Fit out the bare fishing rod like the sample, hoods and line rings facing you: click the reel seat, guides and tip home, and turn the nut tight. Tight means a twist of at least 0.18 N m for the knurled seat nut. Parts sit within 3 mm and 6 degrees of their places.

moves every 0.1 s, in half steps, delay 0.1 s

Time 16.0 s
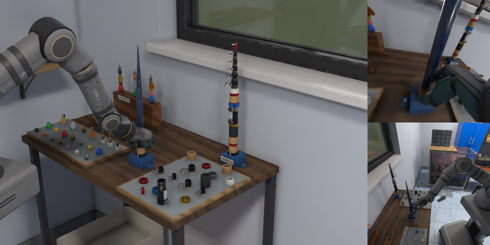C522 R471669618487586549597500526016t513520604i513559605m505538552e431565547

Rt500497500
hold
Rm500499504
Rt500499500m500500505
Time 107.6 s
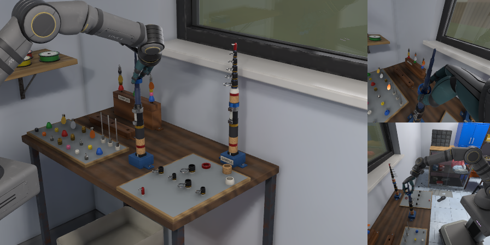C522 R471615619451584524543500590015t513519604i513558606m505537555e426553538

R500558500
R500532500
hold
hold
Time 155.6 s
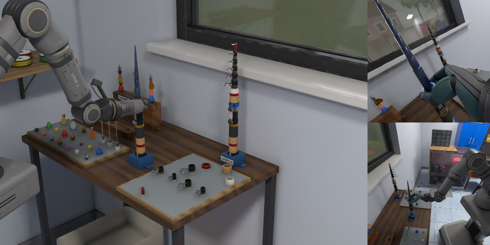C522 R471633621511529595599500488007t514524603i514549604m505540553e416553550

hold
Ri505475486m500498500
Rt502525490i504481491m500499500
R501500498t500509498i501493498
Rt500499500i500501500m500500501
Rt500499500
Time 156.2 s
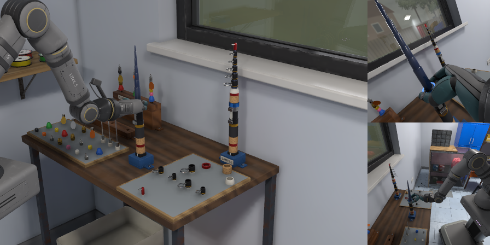C522 R471633621515530594599500484009t514523604i513550604m505540553e416553551

Rt500499500i500501500
Rt500499500i500501500
Rt500495500i500506500m500499502
Rt500489500i500514501m500499503
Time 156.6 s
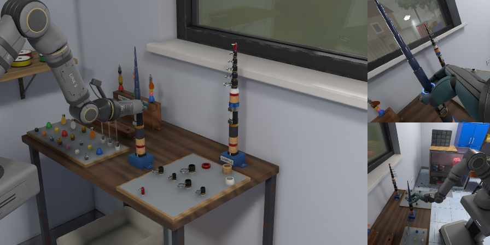C522 R471633621515530594599500484013t513521604i513552604m505540554e416553551

Rt499491500i499514501m500498505
Rt499495501i499508501m500497505
Rm500498505
Rm500499504
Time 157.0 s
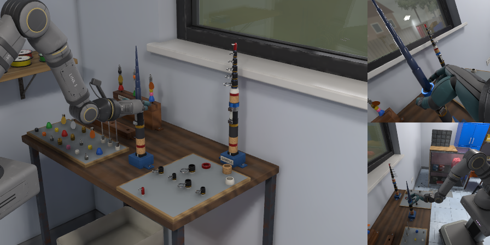C522 R471633621515530594599500484027t513512604i513565605m505538559e416553551

Rt500501500m500500503
R501498498m500500503
R500498496
R500498491
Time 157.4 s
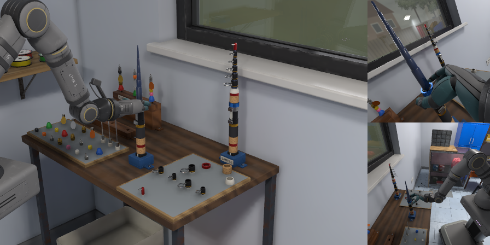C522 R471633621515530594599500484026t513513605i512566606m505537563e416553551

R498500490m500500499
R497500488
R497500488
R498500490
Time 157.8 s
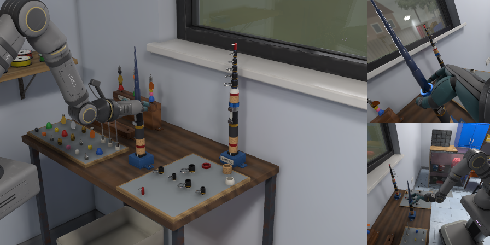C522 R470633619515530594599500484026t513513605i512566606m505537563e415552550

hold
hold
hold
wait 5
R506500501500474500500
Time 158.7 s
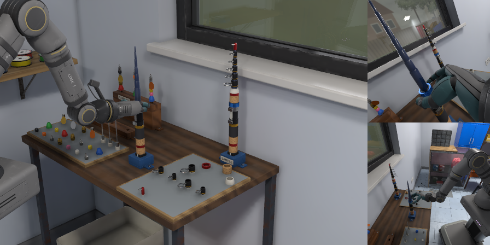C522 R470633618515530594599500484026t513513605i512566606m505537563e415552550

R511500501500446500500
R515500501500420500500
R515498501500406500500e568534466
R514500502500400500500i500501500e569554478
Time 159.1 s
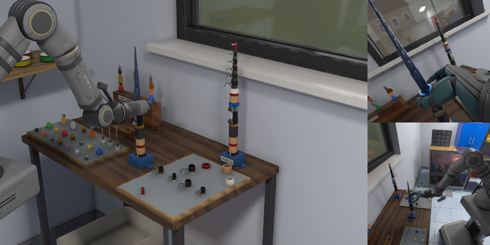C522 R471633619485529595599500516025t513513605i512566606m505537563e421553546

R513502502498400499500e566572492
R509504500497410501500
R505504498497428501500t500501500i500498500
R501504498497454501500t500505500i500495500
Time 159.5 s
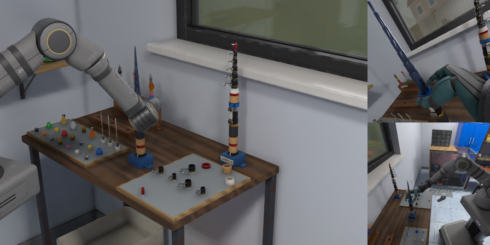C522 R471633619441529575578499562026t513513605i512566606m505537563e432564543

R496502503500476500500i500494500
R496500505t500505500i500494500
R496498505t500505500i500494500
R496498505i500494500
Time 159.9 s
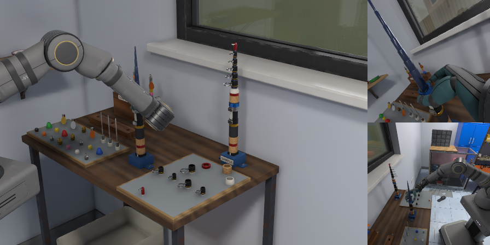C522 R471633619426529561564500577019t513517605i512561606m505536563e436571544

R493498505t500505500i500493500
R492500507t501509498i502490497m500500499
R492500507t502523492i504478491m500500497
Rt504535485i506468483
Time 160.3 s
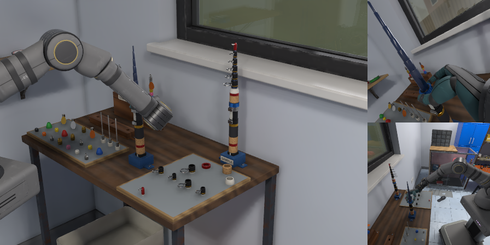C522 R469633620426529561564500577013t513520605i513556606m505537562e435571545

R496498505t504535483i506467482m500500497
Rt504535483i506466482m500500497
Rt504534484
Rm500500497
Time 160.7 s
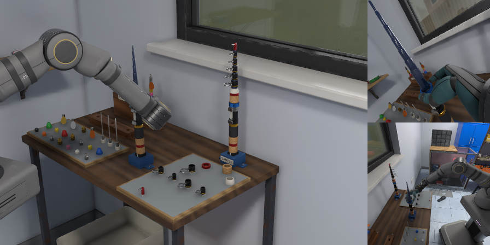C522 R469633621426529561564500577011t513522604i513555605m505537559e435570545

hold
hold
Rm500500498
hold
hold
Rm500501498
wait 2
R500496500500516500500
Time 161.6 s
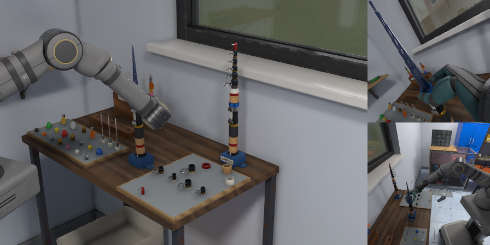C522 R469633621426529561564500577011t513522604i513555605m506538553e435570545

R500496500500532500500
R498496499500544500500
R496500498500546500500
R498500499500546500500t504533484i507468482
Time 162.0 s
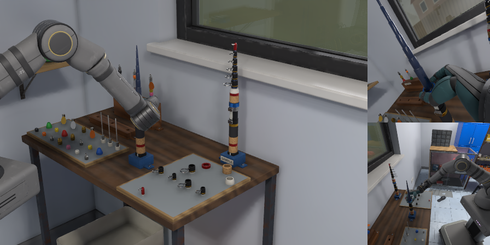C522 R469633621439529574577500564005t514526603i514550604m506538551e432565544

R498500499500546500500i506471484
R499500497497546501500
R499500497497544501500i506474485
R499500497499532502500
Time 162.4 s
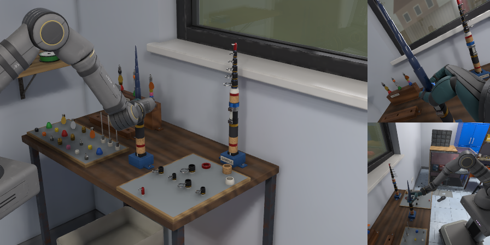C522 R470633622461529587591500541006t514525603i514547604m505539552e428559543

R500500500500518500500
hold
hold
hold
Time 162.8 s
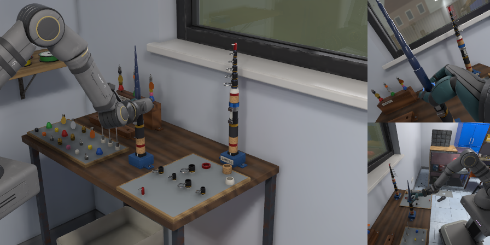C522 R470633622471529591595500531006t514525604i514547604m505539552e426556544

Rt502526489i504479489m500499501
R501500498t500509497i501493497m500500501
Rt500499500i500501500
Rt500499500
Rt500499500i500501500
Rt500499500i500501500
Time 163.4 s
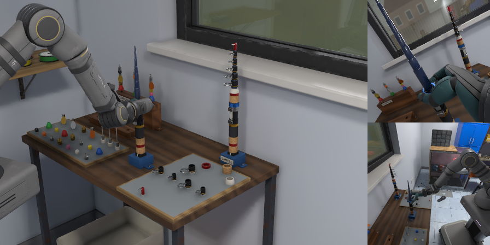C522 R470633621471530591595500531011t514521604i514550604m505540552e426556544

R500500500t500496500i499507500m500499502
Rt499490500i499516500m500499504
Rm500498505
Rt500495501i500509501m500498507
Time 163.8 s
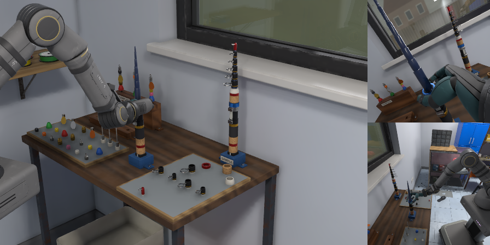C522 R470633621471529591595500530021t513515604i513561605m505538555e426556544

Rt500499501
Rm500500504
hold
R501500498
R502500496
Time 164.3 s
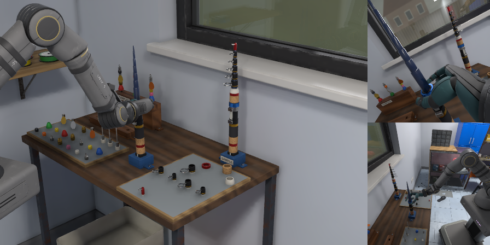C522 R470633621471529591595500530026t513512605i513566606m505537561e426556544

R503500493
R503498490
R503498488
R504498487
